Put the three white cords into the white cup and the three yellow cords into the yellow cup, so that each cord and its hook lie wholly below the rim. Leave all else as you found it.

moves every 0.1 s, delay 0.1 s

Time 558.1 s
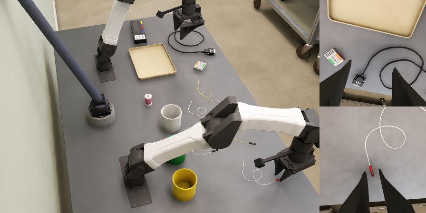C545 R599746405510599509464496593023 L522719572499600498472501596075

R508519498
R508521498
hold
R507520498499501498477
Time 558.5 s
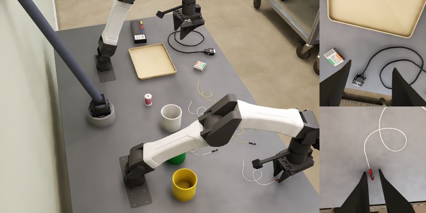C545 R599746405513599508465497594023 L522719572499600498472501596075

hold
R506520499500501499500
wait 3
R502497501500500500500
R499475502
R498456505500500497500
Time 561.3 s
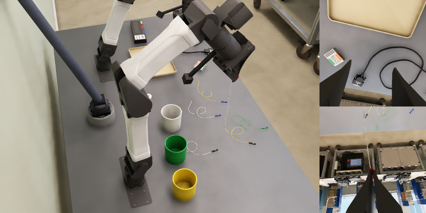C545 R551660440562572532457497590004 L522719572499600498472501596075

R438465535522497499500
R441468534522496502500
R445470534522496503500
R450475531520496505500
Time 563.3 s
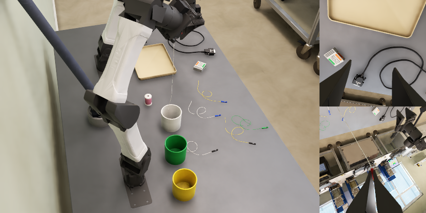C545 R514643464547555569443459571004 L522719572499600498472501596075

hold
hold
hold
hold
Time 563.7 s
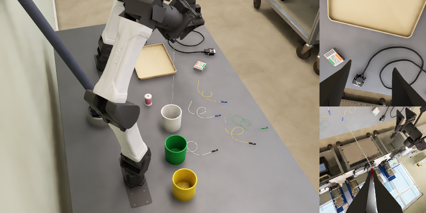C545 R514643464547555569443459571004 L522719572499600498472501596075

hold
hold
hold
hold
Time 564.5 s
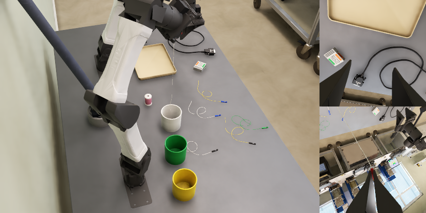C545 R514643464547555569443459571004 L522719572499600498472501596075

hold
hold
hold
hold
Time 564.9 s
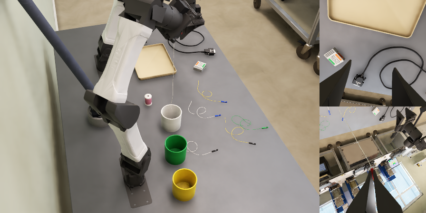C545 R514643464547555569443459571004 L522719572499600498472501596075

hold
R501506504500501500500
R502518505498501501500
R503538506494501504500
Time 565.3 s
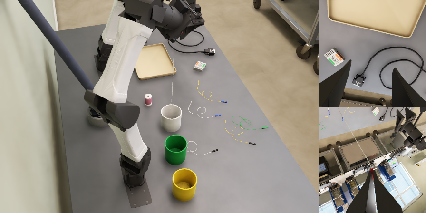C545 R513644465546556569443459571004 L522719572499600498472501596075

R503553506490501506500
R502562506488501508500
R501566507487500508500
R501569507487500508500
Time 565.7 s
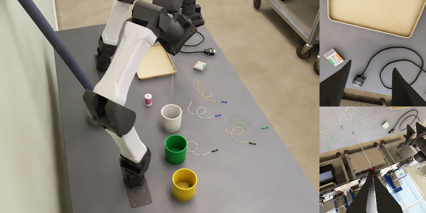C545 R513663465540569560447465577004 L522719572499600498472501596075

R501571507487500507500
R502572508486501507500
R503573508486501507500
R504574508485501507500
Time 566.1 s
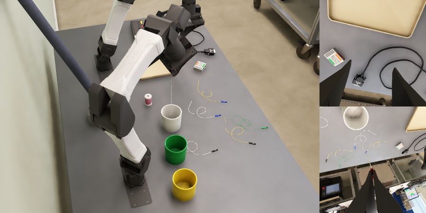C545 R512686465532583546449474582004 L522719572499600498472501596075

R505577508484501508500
R504580508483500508500
R504579507484500508500
R503576506486500506500
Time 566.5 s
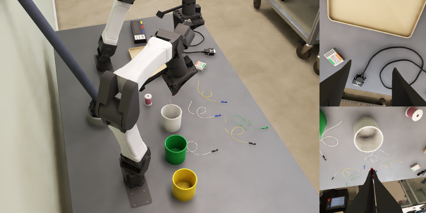C545 R512710466522593530451484586004 L522719572499600498472501596075

R502573505488500505500
R499565504492500503500
R496555503496500501500
R493544499498500500500
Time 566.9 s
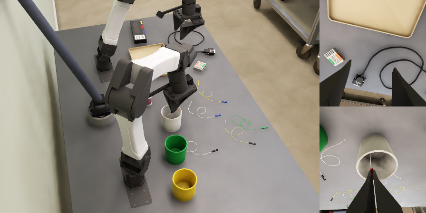C545 R511730465515597517451492587004 L522719572499600498472501596075

R493534497498500500500
R495523498
hold
hold
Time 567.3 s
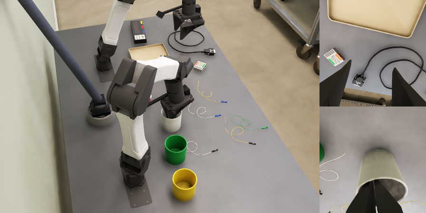C545 R509737463514598515451493587004 L522719572499600498472501596075

hold
hold
hold
R499505499499501500510
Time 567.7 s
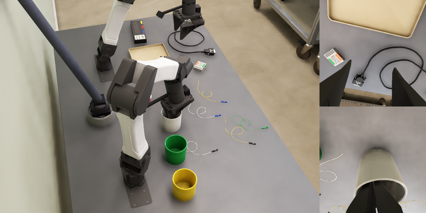C545 R509738464515597517451493587004 L522719572499600498472501596075

R499505499499501500509
hold
hold
R499502497498500500500
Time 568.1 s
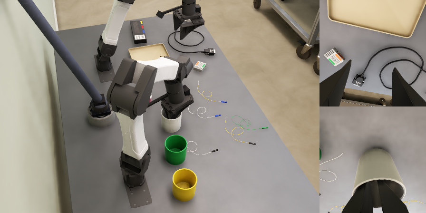C545 R509738464515597517451493587013 L522719572499600498472501596075

R497492493497500501500
R495478490495500502500
R494461488495499503500
R498446490496499502503
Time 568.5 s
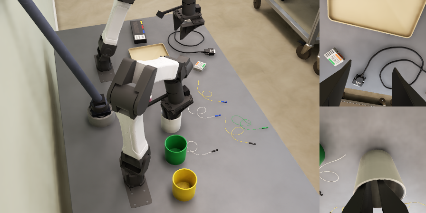C545 R508735463513598513451495587013 L522719572499600498472501596075

R510444489498498502500
R524454482497498503500
R540480471496499504500
R552504463495500505503
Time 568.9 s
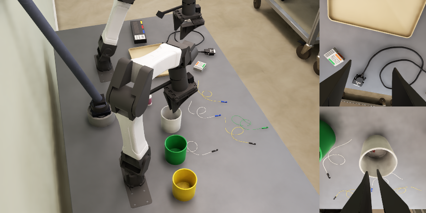C545 R515720461514598515453494588016 L522719572499600498472501596075

R557520460495501506500
R560525461496501506500
R562524463499501504500
R564523466501501503503
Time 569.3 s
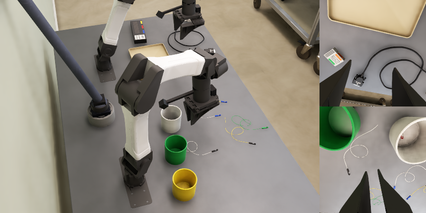C545 R532727447508599506460497592019 L522719572499600498472501596075

R563526469503502502500
R557530472503503502500
R539533479502503503500
R521532486501502504500
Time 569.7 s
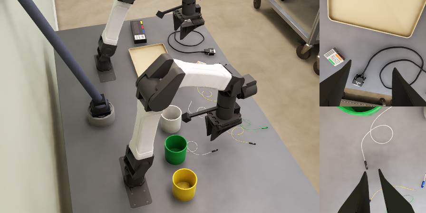C545 R548736437504600506467496594022 L522719572499600498472501596075

R509523494
hold
hold
hold
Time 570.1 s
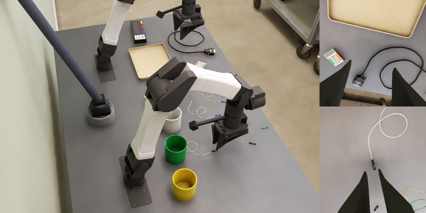C545 R551740435504600506468496595022 L522719572499600498472501596075

R499515501501499501500
R499522501
R498528501
R498530500
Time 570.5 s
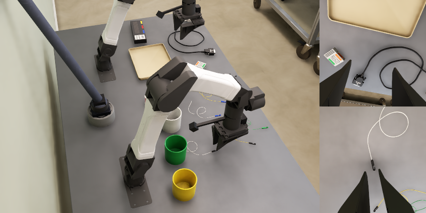C545 R551743436504600506468495595022 L522719572499600498472501596075

R499528501
R500524501
R501518501
R501516501501499501478
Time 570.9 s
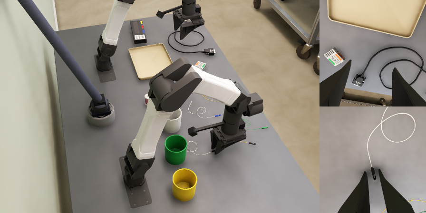C545 R550747435503600506468495595021 L522719572499600498472501596075

hold
hold
R500516501501500501500
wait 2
R496495500500501501500
R491474500
R483456501501503498500
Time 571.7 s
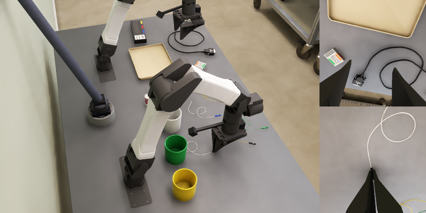C545 R550747435503600506467495594004 L522719572499600498472501596075

R475439502502504493500
R469427505505505487500
R459425508506504485500
R450429507507504487500
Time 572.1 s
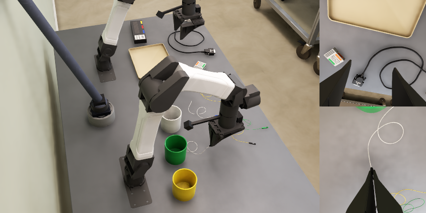C545 R546731437512599510469494595004 L522719572499600498472501596075

R445434505507505489500
R447436504509505490500
R449436505510505490500
R451434506513505490500
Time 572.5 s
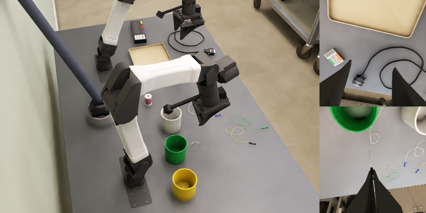C545 R534712440527594519468490594004 L522719572499600498472501596075

R455430509515505490500
R457428511517505491500
R460429513518504493500
R465432516518503496500
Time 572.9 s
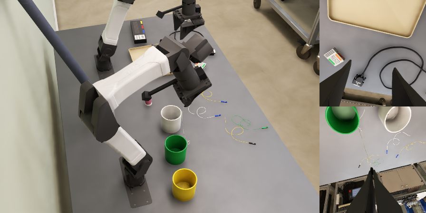C545 R520688445540584536466477591004 L522719572499600498472501596075

R472435519518503497500
R481436524518502498500
R489438528517501499500
R497443529515501499500
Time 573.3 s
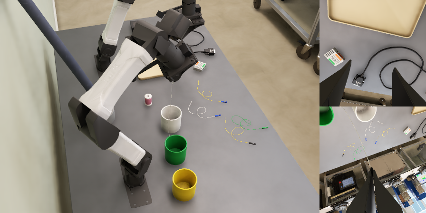C545 R513670450544574551463464585004 L522719572499600498472501596075

R502448528513500498500
R504457525510500498500
R505465520508500498500
R505474516505501499500
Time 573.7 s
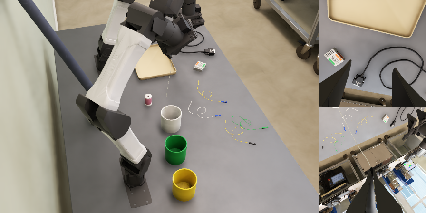C545 R513651461546562563459451577004 L522719572499600498472501596075

R505483511503501499500
R503491507
hold
hold
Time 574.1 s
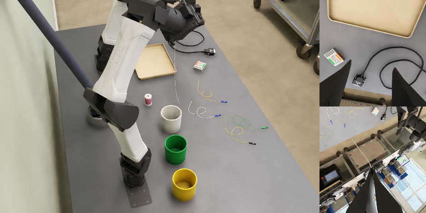C545 R515645465548558566458449575004 L522719572499600498472501596075

hold
hold
hold
hold
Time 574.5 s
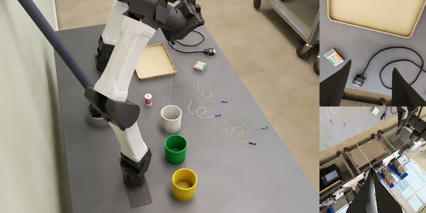C545 R515645465548558566458449575004 L522719572499600498472501596075

hold
hold
hold
hold
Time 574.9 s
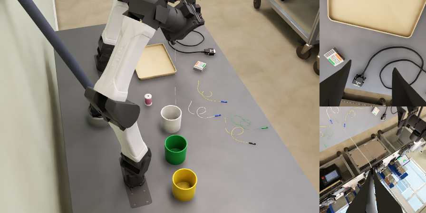C545 R515645465548558566458449575004 L522719572499600498472501596075

hold
hold
hold
hold
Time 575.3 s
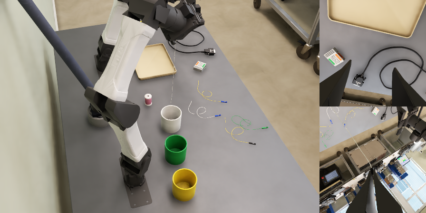C545 R515645465548558566458449575004 L522719572499600498472501596075

hold
hold
hold
hold
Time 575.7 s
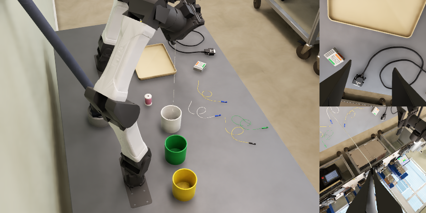C545 R515645465548558566458449575004 L522719572499600498472501596075

hold
hold
hold
hold
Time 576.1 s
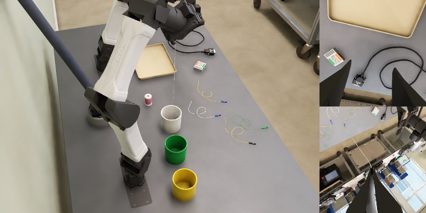C545 R515645465548558566458449575004 L522719572499600498472501596075

hold
hold
hold
hold
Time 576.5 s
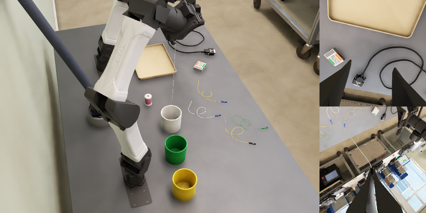C545 R515645465548558566458449575004 L522719572499600498472501596075

hold
hold
hold
hold
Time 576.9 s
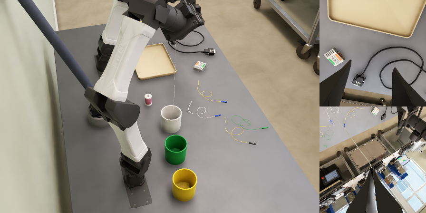C545 R515645465548558566458449575004 L522719572499600498472501596075

hold
hold
R499511499499502502500
R498524499497502503500
R498544501494503506500
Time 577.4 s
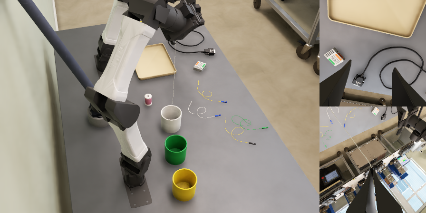C545 R515647464547560565459449576004 L522719572499600498472501596075

R498559504491503508500
R500567506489503509500
R502573507487504510500
R505575509486504509500
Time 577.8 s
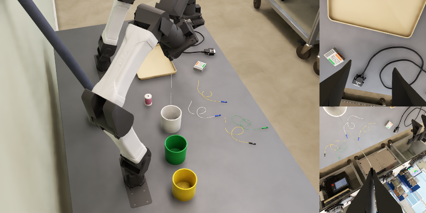C545 R513668464540573555466457583004 L522719572499600498472501596075

R506576510485504509500
R506576510485503508500
R506577511484503508500
R506581510483503508500
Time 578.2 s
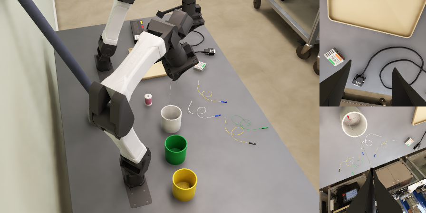C545 R513691465532586539472469591004 L522719572499600498472501596075

R505582509483503508500
R502582508484503507500
R500581508485503506500
R497578507489503505500
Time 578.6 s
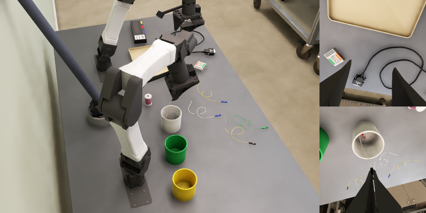C545 R513716466522595521475485596004 L522719572499600498472501596075

R495572504492502503500
R493559499495502502500
R492544496497501500500
R495527498499500499500
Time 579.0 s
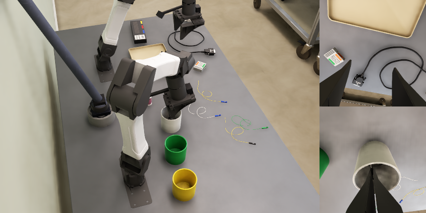C545 R509736464517598510477494597004 L522719572499600498472501596075

R498515501
hold
hold
hold
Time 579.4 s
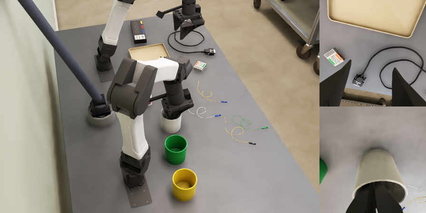C545 R509738464517598511476493597004 L522719572499600498472501596075

hold
R500505499499501500510
R500505499499501500509
hold
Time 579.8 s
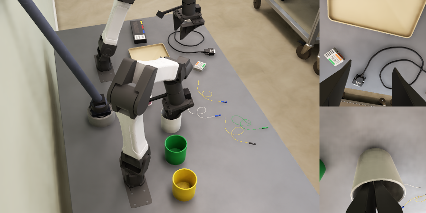C545 R509738464518598512476493597012 L522719572499600498472501596075

hold
R499503498498501500500
R497492493497501501500
R494479488495500502500
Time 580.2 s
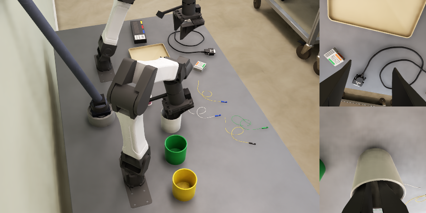C545 R509738464518598512476492597013 L522719572499600498472501596075

R492462486495500503500
R495447490496498503503
R509443499498497503503
R524450507499496505500
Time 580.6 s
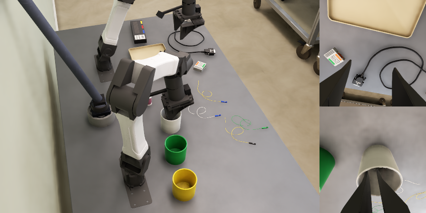C545 R509727463516598509476495597016 L522719572499600498472501596075

R541472513498496506500
R555498517497497508503
R561519515495497510500
R564528514495498511500
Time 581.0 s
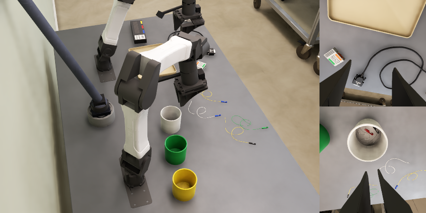C545 R522720468514599510477494597019 L522719572499600498472501596075

R566527515497498511500
R565524516499498510503
R563525518501499509500
R557530518501499508500
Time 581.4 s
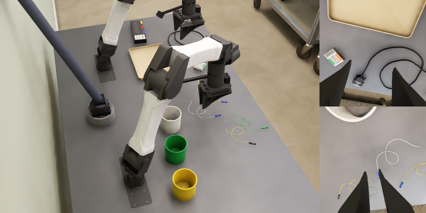C545 R546729474505600506479495598022 L522719572499600498472501596075

R542535513501500507500
R524538506
R507529500499499505500
R502518500
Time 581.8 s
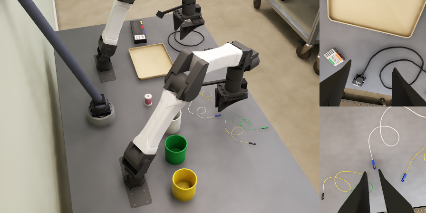C545 R556739477500600506480494598022 L522719572499600498472501596075

hold
hold
hold
hold
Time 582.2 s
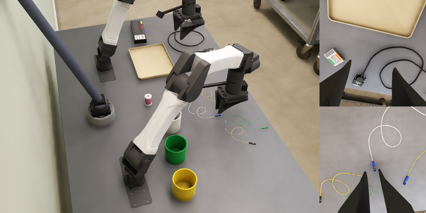C545 R557740478501600506480494598022 L522719572499600498472501596075

R499507500
R500510501500500502500
R502518503501502501500
R503525504501503501500
R502532503
R500534502500504502500
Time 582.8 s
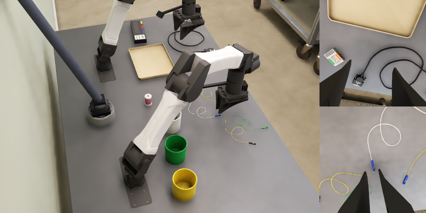C545 R558741478502600507480493598022 L522719572499600498472501596075

R499533500
R499528500
R500521500501502502500
R500518500500502502478
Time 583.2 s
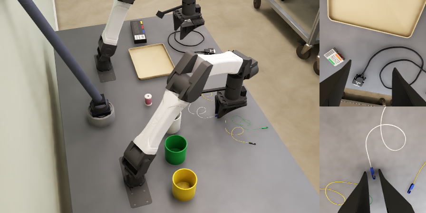C545 R557747478501600507482493598022 L522719572499600498472501596075

hold
hold
hold
hold
